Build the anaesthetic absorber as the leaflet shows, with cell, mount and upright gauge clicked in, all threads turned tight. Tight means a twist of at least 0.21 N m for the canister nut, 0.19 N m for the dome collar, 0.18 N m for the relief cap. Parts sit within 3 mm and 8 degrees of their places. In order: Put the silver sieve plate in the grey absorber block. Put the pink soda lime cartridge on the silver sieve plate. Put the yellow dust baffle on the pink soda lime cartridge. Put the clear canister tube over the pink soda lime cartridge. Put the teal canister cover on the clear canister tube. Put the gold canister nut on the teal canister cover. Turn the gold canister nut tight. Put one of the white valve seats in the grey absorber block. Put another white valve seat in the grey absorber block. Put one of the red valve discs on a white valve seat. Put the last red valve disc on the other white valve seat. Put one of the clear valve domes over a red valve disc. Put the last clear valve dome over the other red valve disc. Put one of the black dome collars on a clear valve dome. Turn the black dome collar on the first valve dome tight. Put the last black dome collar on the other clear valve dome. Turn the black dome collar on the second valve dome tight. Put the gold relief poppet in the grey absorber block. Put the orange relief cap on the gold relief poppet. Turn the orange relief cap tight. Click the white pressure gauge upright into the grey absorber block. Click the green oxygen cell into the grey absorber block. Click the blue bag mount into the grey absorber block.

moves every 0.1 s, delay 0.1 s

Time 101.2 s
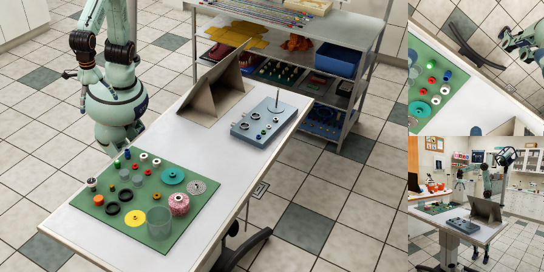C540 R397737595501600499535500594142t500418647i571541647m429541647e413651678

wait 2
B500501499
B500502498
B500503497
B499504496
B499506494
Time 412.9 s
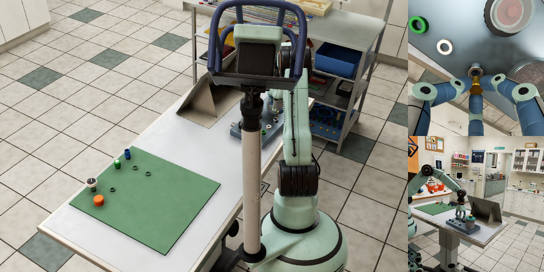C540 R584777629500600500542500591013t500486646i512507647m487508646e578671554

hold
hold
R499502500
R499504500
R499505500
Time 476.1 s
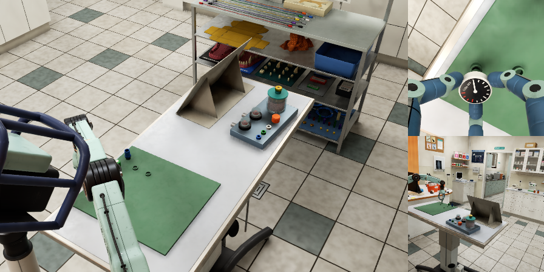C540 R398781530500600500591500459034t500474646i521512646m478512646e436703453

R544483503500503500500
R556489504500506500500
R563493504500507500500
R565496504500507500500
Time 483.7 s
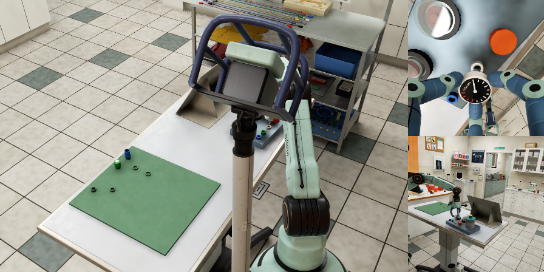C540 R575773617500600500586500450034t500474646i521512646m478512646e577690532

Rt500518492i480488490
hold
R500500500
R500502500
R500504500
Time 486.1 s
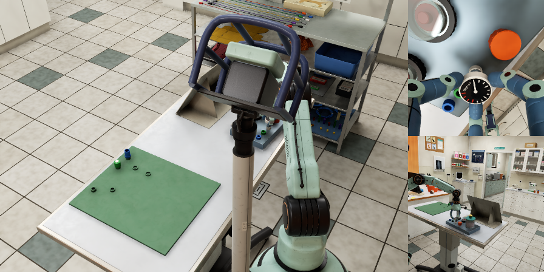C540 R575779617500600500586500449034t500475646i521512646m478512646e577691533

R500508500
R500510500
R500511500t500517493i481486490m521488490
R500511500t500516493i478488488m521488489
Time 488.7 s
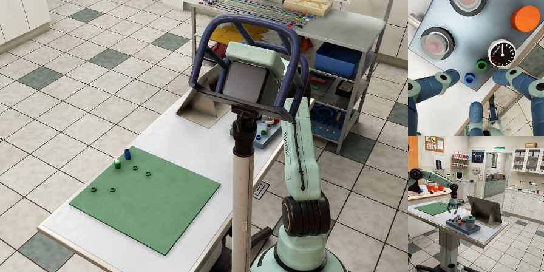C540 R563767607500600500588500453046t500469647i527516647m473516646e572680524

R450504460500484500500i501500500
R451504460499487500500
R451504460499489501500
R451504460499489501500
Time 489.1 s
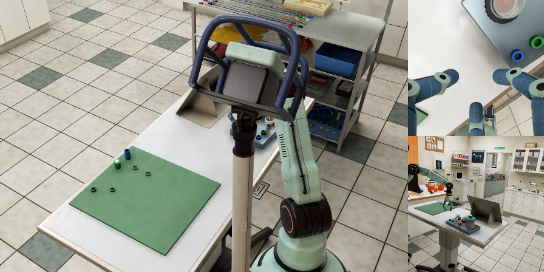C540 R541768590501600501596499474047t500468646i528516647m473516646e564671513

R451504460499489501500
R450504460500489500500
R450505460500488500500
R451504460499489501500
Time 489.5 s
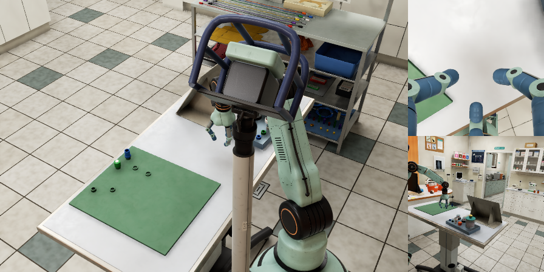C540 R520770572501600501600499490048t500468646i528516647m473516646e557666504

R451504460499489501500
R451504461499489501500
R450505460499489500500
R450505460500489500500
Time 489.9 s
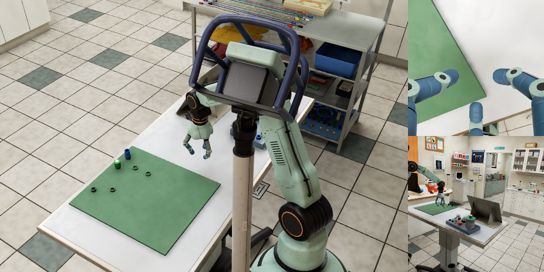C540 R498772555500600501600500507048t500468646i528516647m473516646e549665499

R451504461500489501500
R451504460499489501500
R451504460499489501500
R451504461500489501500
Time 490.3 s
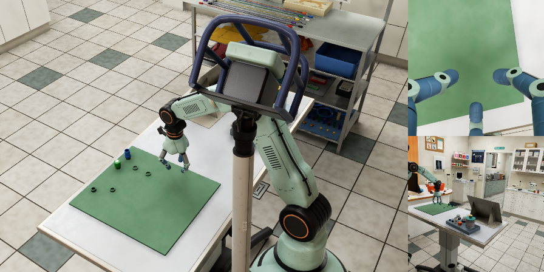C540 R476774537501600501597499524048t500468646i528516647m473516646e538668494

R450504460500489501500
R450505460499489500500
R450505460499489500500
R450505460499489501500
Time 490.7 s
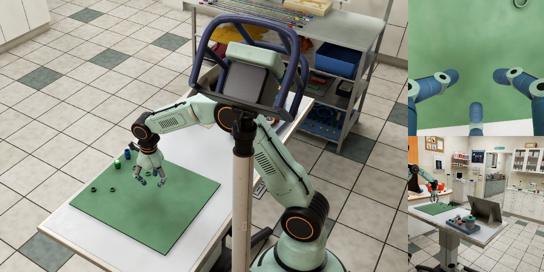C540 R455775520501600501592499540048t500468646i528516647m473516646e526673489

R450504460500489501500
R451504460500489501500
R451504461500489501500
R450504461500489501500
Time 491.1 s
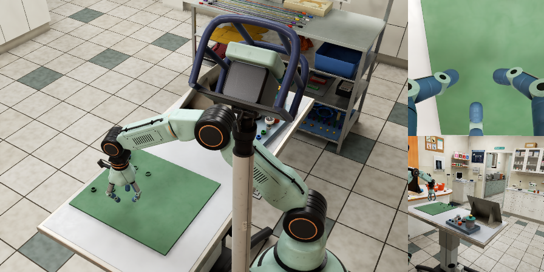C540 R433777502501600500584499554048t500468646i528516647m473516646e512684482

R453505463500489501500
R458505466499490501500
R467503473499493501500
R477502482500495500500
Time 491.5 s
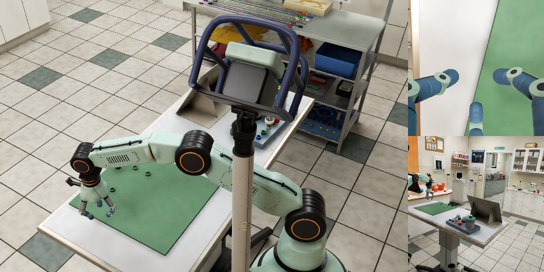C540 R413779486500600500574500567048t500468646i528516647m473516646e498701473

R488501491
hold
hold
hold
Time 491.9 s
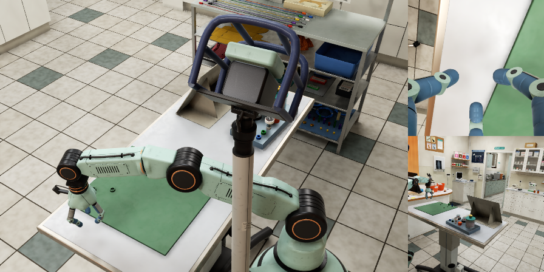C540 R407780481501600500571499571048t500468646i528516647m473516646e493711470

B501500499
B509500492
B523499478
B537497463
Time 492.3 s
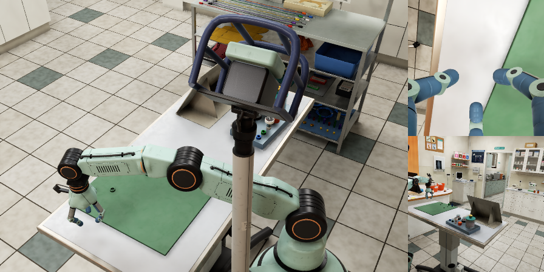C540 R407779483500600501571499570048t500468646i528516647m473516646e493710472

B549495452
B555495447
B556495447
B549496453
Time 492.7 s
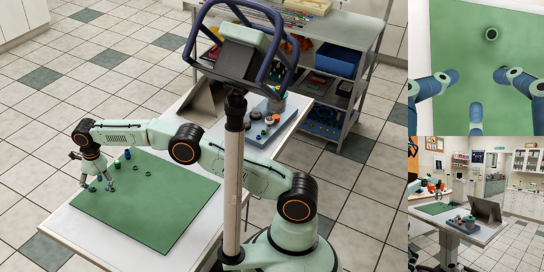C540 R410780526500600500580499560048t500468646i528516647m473516646e493710503

B538497462
B522498477
B508499492
hold
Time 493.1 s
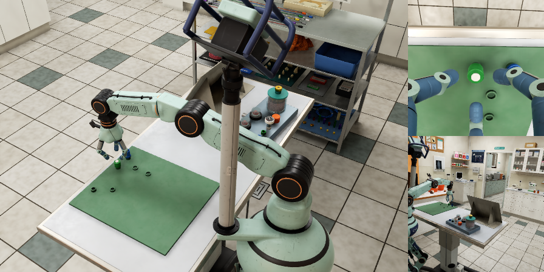C540 R417780563500600499586500550048t500468646i528516647m473516646e497710530

hold
hold
hold
R500500501
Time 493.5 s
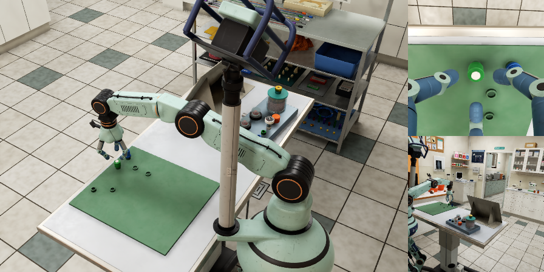C540 R416780561500600500586500550048t500468646i528516647m473516646e497710529

hold
hold
hold
R500508499t500505500i496498500m504498500
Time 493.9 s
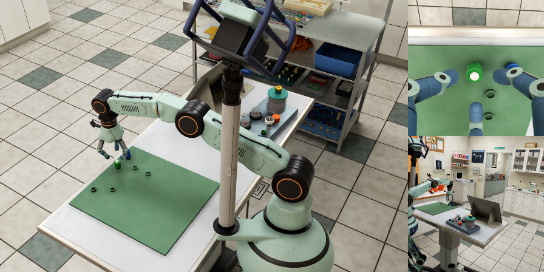C540 R416780562500600500586500550048t500468646i528516647m473516646e497711529

R501516498
R501520498t500501500i498499500m501499500
R500519499t500505499i492496498m507496498
R500516499500500501500t500500501i499500500m500499500
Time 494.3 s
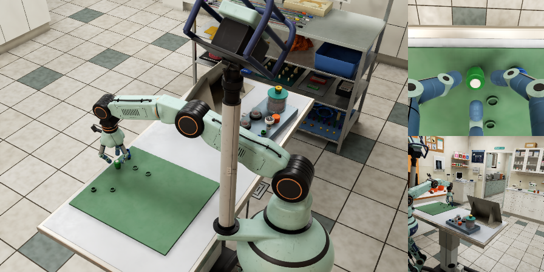C540 R417786561501600500586499550041t500472646i525514647m476514646e497711530

R500512500t500505499i494497498m505497498
R500505500t500499500i502501501m498501501
Rt500499500
R500500500
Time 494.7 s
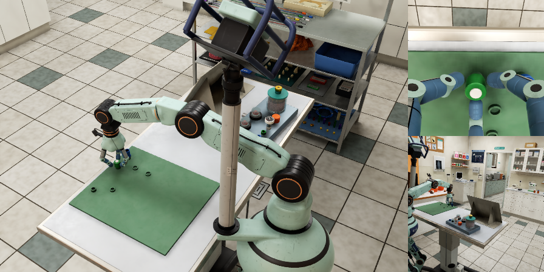C540 R417790561500600500586500550034t500475646i521512646m478512646e497712530

hold
Rt500504500i496497500m504498500
hold
Rt500505500i495497500m504498500
Rt500505500i495498500m504498500
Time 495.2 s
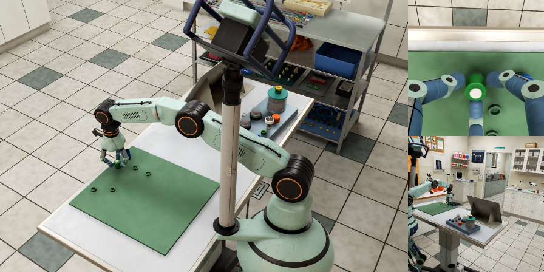C540 R417790561500600500586500550030t500477646i520511647m480512646e497712530

Rt500504500i495498500m504498500
Rt500505500i495497500m504498500
Rt500501500i498499499m501499500
Rt500507497i491494495m509495496
Rt500513493i483490489m517490490
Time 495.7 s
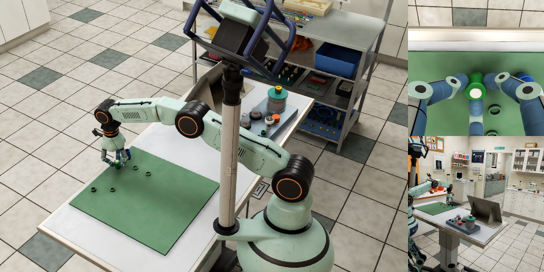C540 R417790561500600500586500550023t500481647i516509648m482510647e497712530

Rt500517491i479488486m522488486
R500498500m520488487
R500489500i480488488
R503479501m520488488
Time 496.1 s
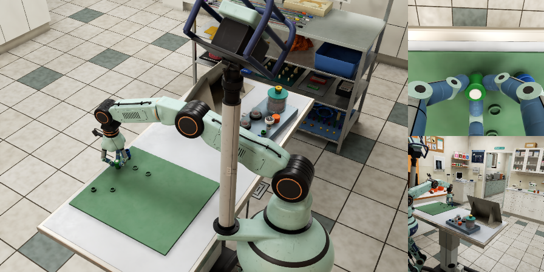C540 R417790561500600500586500550020t500482646i515509646m484509646e497711530

R513475504
R525477508
R541482513500498500500
R554488517500496499500
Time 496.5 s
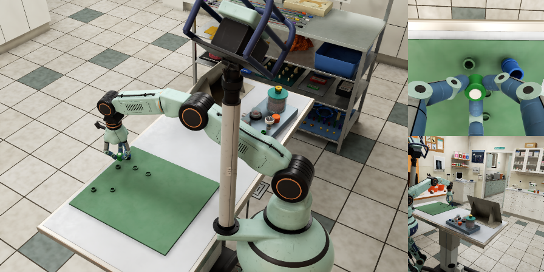C540 R422781563499600500586500550020t500482646i515509646m484509646e502701530

R559493518499495499500
R560496518499495500500
R562497519500495499500
R561497518500495499500
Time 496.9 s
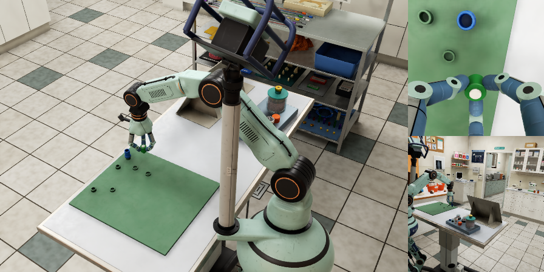C540 R447777570499600500583501556020t500482646i515509646m484509646e519681534

R560497518500495499500
R560498519500496499500
R560498519500496499500
R560498518499496499500
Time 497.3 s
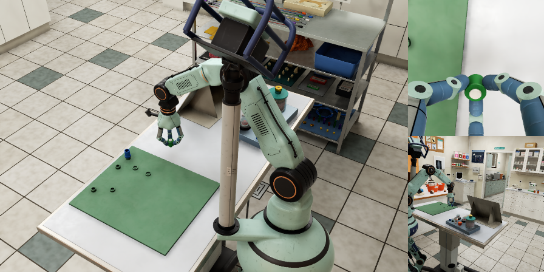C540 R473776579499600500579500562020t500482646i515509646m484509646e536670535

R560497518499496499500
R560497519500496499500
R560498519500496499500
R560498519500496499500
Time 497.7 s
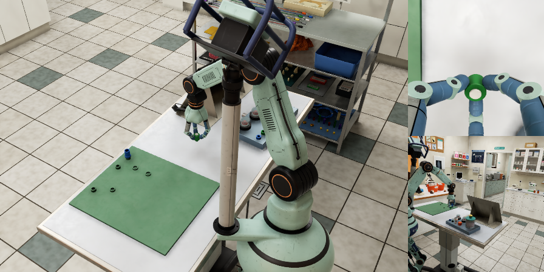C540 R500775587499600500575501566020t500482646i515509646m484509646e550663535

R561497519500496499500
R561497519500495499500
R559498519500495499500
R559498520500496499500
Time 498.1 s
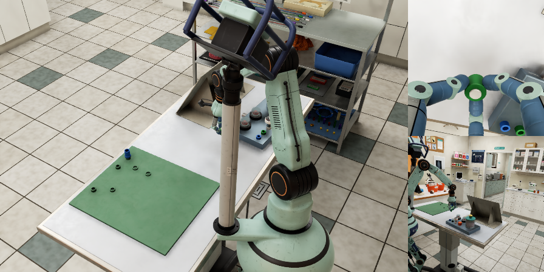C540 R526774595499600500570501571020t500482646i515509646m484509646e562660534

R561498520500496499500
R560498519500495499500
R555500518500496499500
R549504516500497499500
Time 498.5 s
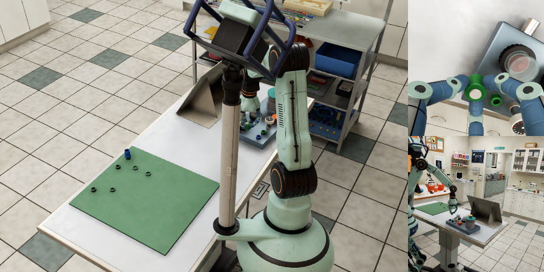C540 R552773603499600500565501576020t500482646i515509646m484509646e570659535

R534509512500498499500
R519513507i481488488
R508509504
hold
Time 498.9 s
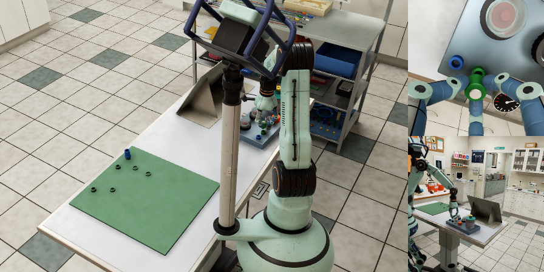C540 R568777608499600499563501578020t500482646i515509646m484509646e575661539

R500500500
hold
hold
R499502501501500500500
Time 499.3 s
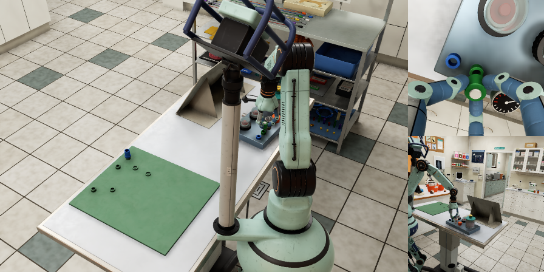C540 R568778608500600500563500578020t500482646i515509646m484509646e575661540

R498504501
R499506501
R500506500
R500505500
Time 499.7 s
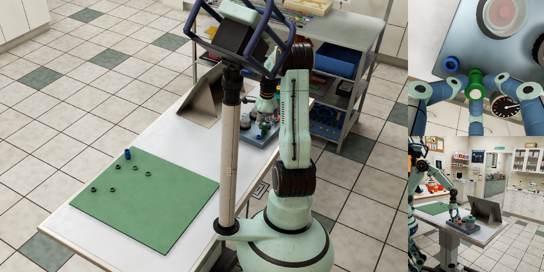C540 R568780609500600500563500578020t500482646i515509646m484509646e575662541

R500505500
R500506500
R500506500
R500506500
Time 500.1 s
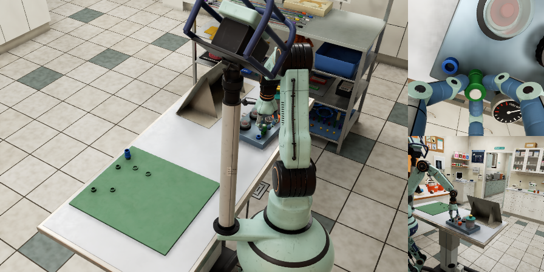C540 R568782608500600500563500578020t500482646i515509646m484509646e574663542

R499507500
R499508500i482487489
R500499500
hold
